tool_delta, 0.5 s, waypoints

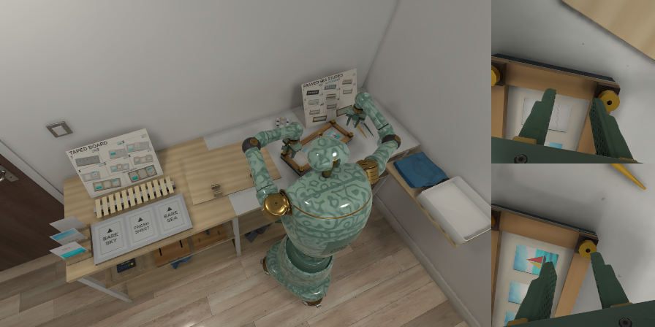R 652 1254 1183, 0 100 0, 92 0 -40, 38. L 250 1288 980, -1 100 0, -59 0 80, 38. Base. Camera 1382, -1 82 58, 100 1 0

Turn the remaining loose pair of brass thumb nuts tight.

R490519539500500439500 L501526498500501376500 B500500500
